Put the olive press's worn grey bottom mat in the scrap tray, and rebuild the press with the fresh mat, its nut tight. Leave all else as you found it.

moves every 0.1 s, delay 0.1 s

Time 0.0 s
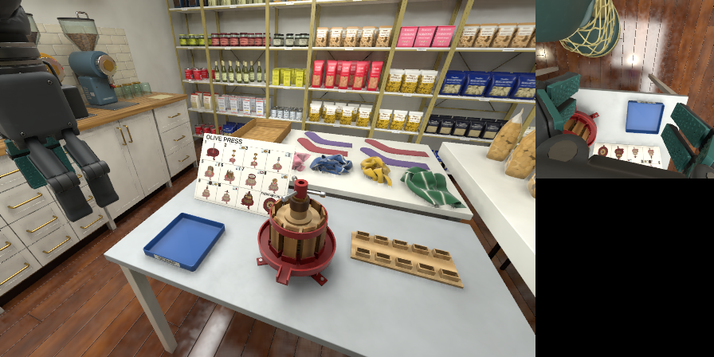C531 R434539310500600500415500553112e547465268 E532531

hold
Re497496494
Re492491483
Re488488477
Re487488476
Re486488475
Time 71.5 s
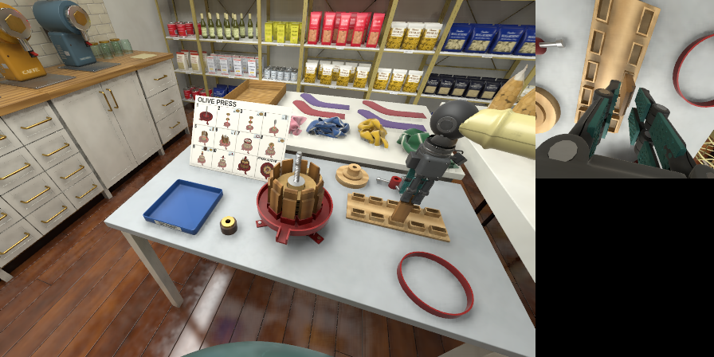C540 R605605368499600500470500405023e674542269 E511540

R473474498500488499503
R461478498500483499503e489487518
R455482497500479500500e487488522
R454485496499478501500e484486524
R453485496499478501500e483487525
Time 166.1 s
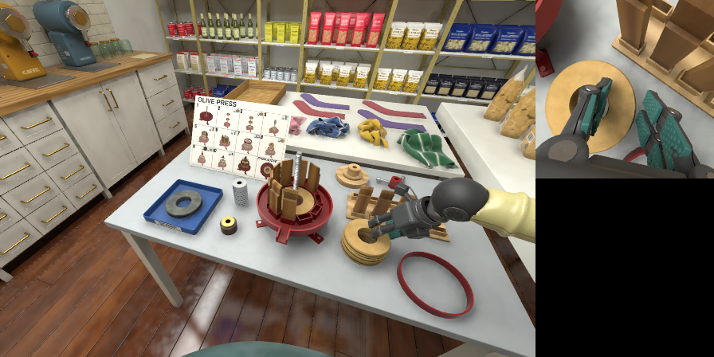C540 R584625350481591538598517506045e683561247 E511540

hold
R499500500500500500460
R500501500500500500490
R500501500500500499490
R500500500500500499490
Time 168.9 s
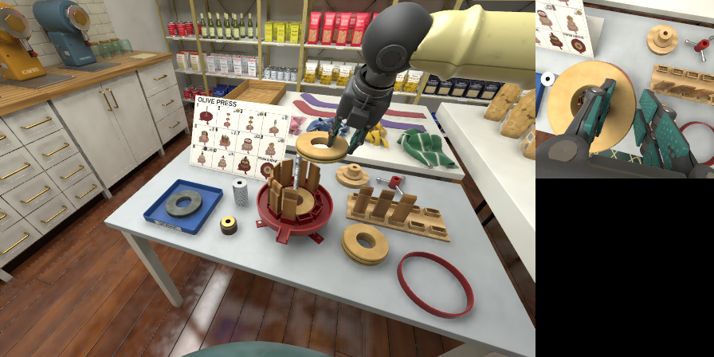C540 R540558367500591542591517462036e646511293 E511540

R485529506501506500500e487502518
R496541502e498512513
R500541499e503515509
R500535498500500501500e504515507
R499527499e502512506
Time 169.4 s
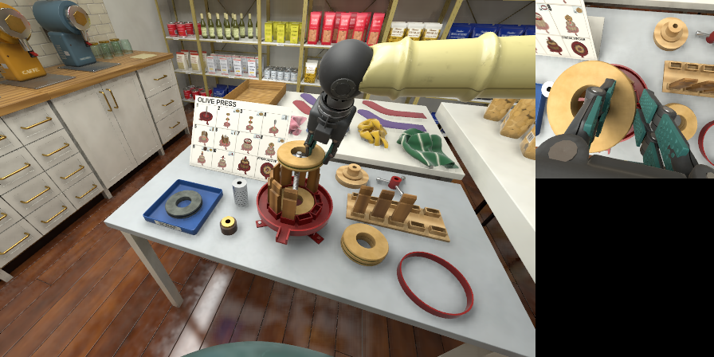C540 R533575370503591542588517456036e643515301 E511540

R500515499
hold
hold
hold
R498506502500500501500
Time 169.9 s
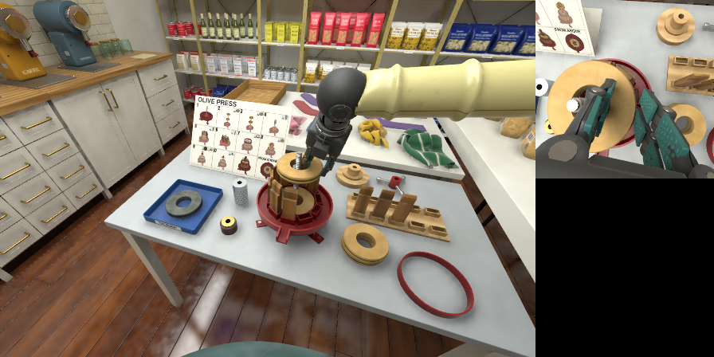C540 R533580370503591542588517456036e643516301 E511540

R496514502501500502500
R497523501
R498529499e502515509
R499534499e502518510
R500536499e501517509
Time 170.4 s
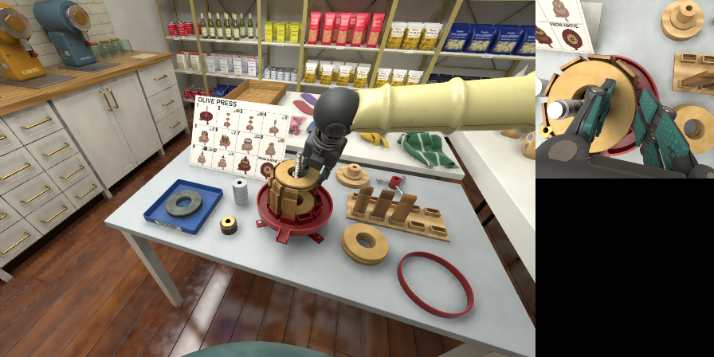C540 R532593371502590543588519456036e643523306 E511540

R500530499e500515508
R500524499
R500518499
R499512499
R499510500
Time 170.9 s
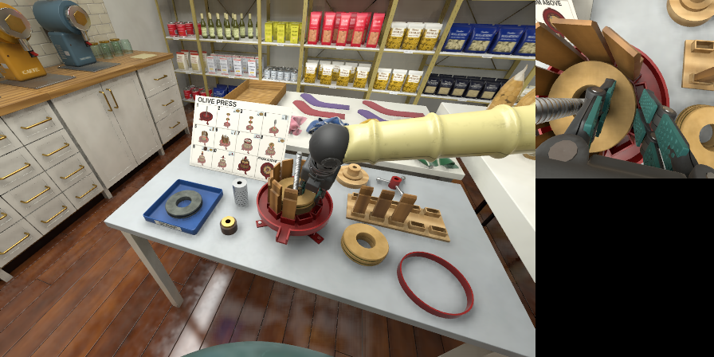C540 R532607370502590543588519456036e643528309 E511540

R499509500
R500505500
hold
hold
hold
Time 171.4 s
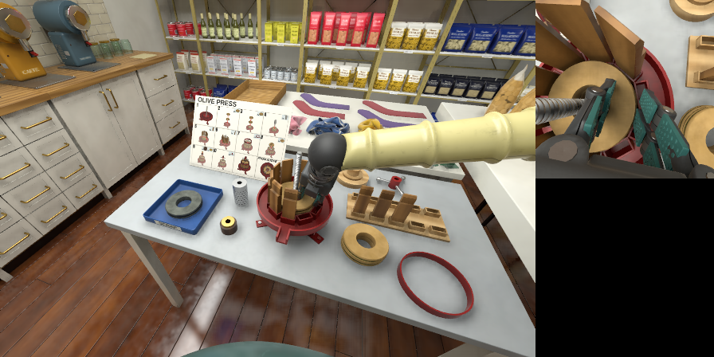C540 R532610371502590543588519456036e643529310 E511540

R500500500500500500510
hold
R500499499
hold
hold
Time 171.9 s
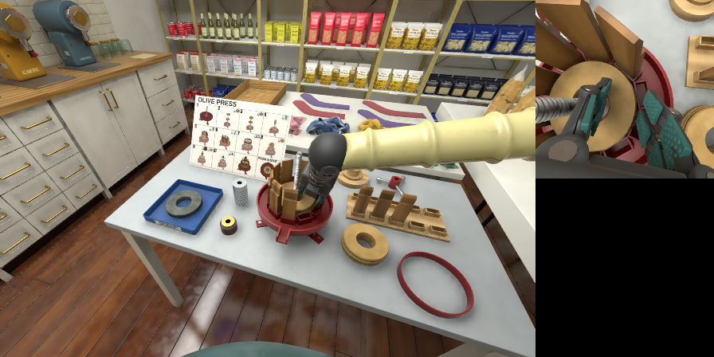C540 R533610370502590543588519456046e643529310 E511540

hold
R501489499e504499496
R506479497500499500500e508495489
R520482491500497500500e522498475
R534494485500493500500e535508463
R542506482500489500500e542518455
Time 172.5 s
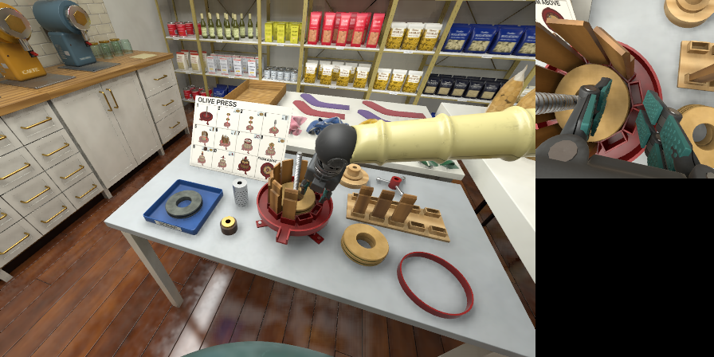C540 R539604368500590543589519459046e653530299 E511540

R544513482499487500500e542524452
R543516482499486499500e541527449
R543517482500486499500e537527447
R543517482500486500500e533528444
R542516482500486500500e529530443
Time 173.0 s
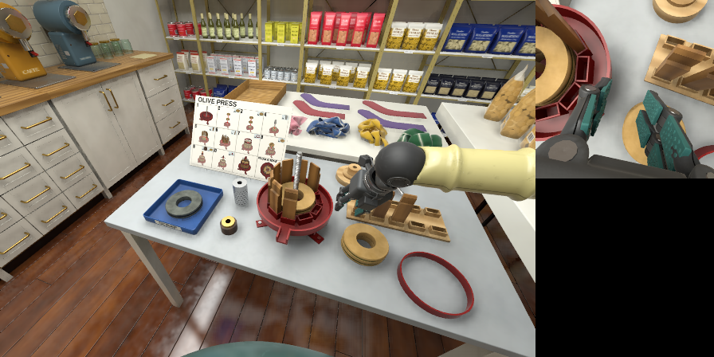C540 R563612358490590542597518483046e674544270 E511540

R542516482500486499500
R539516484500487499500
R527518489499491500500
R514517494499496500500
R505511498
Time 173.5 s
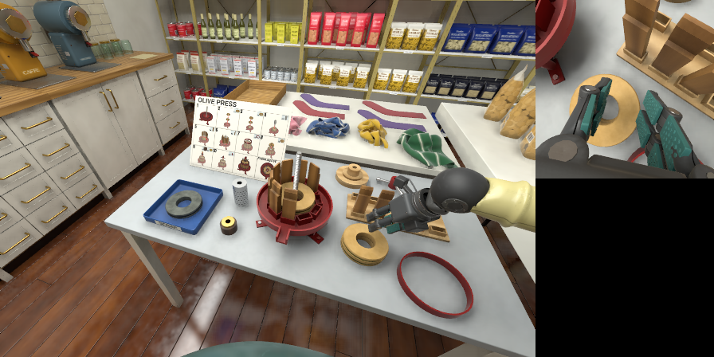C540 R582621350481590538598518505046e682556248 E511540

R501503500500500499500
R499500500
hold
hold
hold
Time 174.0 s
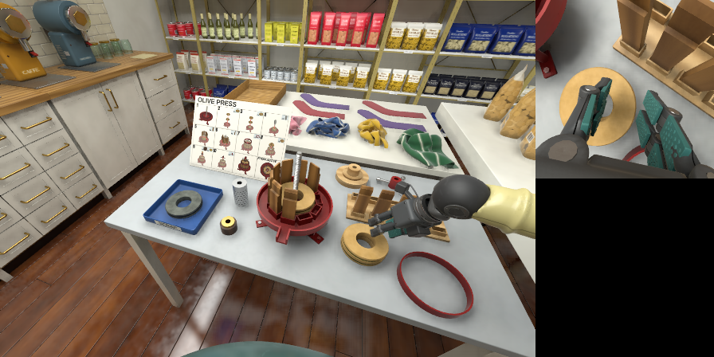C540 R583623350482591538598517506046e683557247 E511540

R499499500
hold
R499499500
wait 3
R501505500
R502510499
R502511499
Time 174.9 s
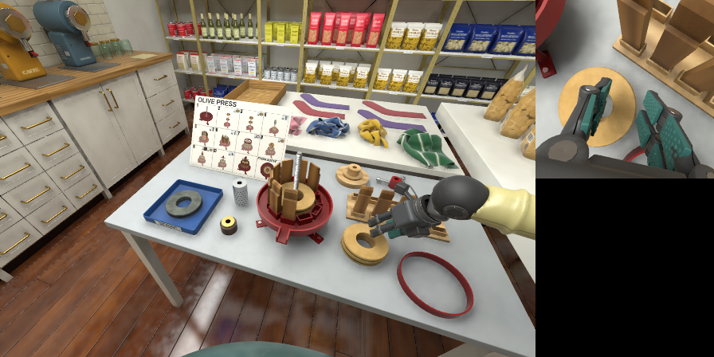C540 R584625349482591538598517505046e683557247 E511540

R501509499
R499509500
R499508500
R500505500
hold
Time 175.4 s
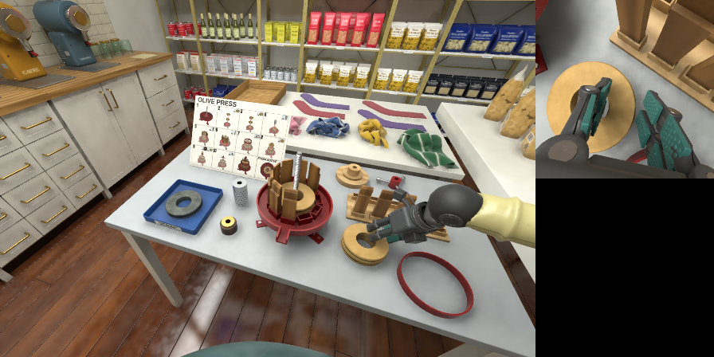C540 R584630349482591538598518505046e683558248 E511540

hold
R499499500500500500460
R499500500500500500460
R499500500500500500460
R500501500500500500463
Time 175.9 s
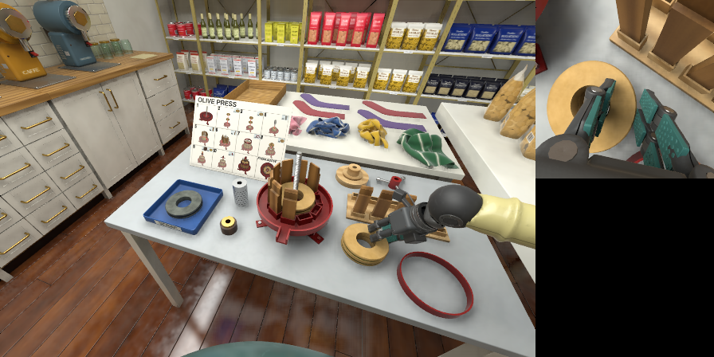C540 R584630349481591538598518506036e683558248 E511540

hold
hold
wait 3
R500488500e499500500
R500474501
R499461500500503500500
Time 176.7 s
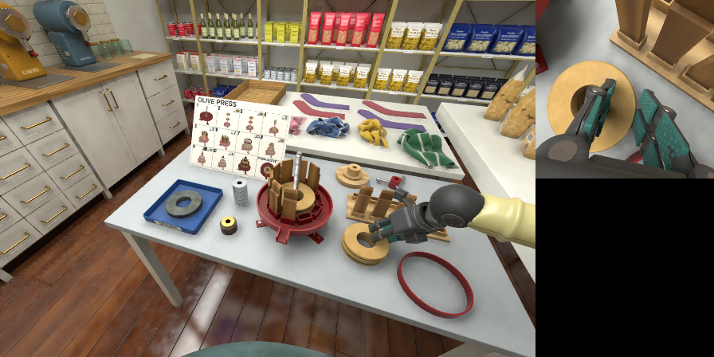C540 R584626349482591538598518506035e683558246 E511540

R499452500500505500500
R499449501500506500500
R499448501500507500500e497484501
R500448501499507500500e497484502
R500448501500507500500e495480502
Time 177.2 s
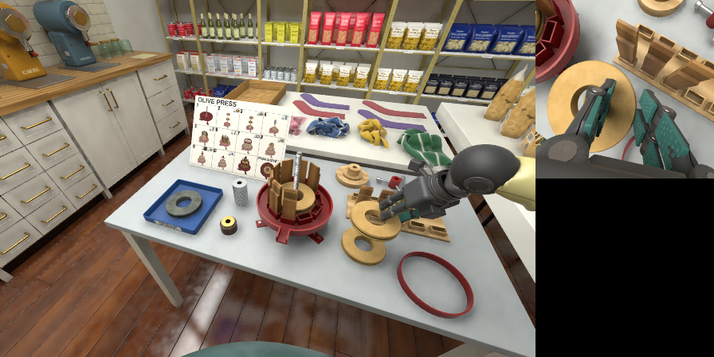C540 R584600349486591540598517495035e682549246 E511540

R500448501500507500500e495480502
R499448501500507500500e494480504
R496449503500507500500e492476508
R490451504500507500500e490472512
R477460509500508500500e484467525
